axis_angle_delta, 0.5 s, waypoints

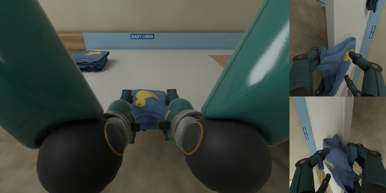R 472 -65 816, 85 4 -53, -53 -5 -85, 44, tips 0 -30 145, 12 31 146, -12 31 147. L 466 41 814, 84 -7 -54, 54 -3 84, 55, tips 0 37 146, 12 -36 146, -12 -35 147. Base. Head 0 34. Camera 197 0 1057, 83 0 -56, 0 -100 0

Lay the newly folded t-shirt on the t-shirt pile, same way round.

right position: 0.0 0.1 0.1; gripper: 4.3; thumb: 0.0 0.0 0.1; index: 0.0 -0.1 0.1; middle: 0.0 0.0 0.0
left position: 0.0 0.1 0.0; gripper: 5.4; thumb: 0.0 -0.1 0.0; index: 0.0 0.0 0.0; middle: 0.0 0.1 0.0
base: 0.0 0.0 0.0
head: 0.0 -0.1
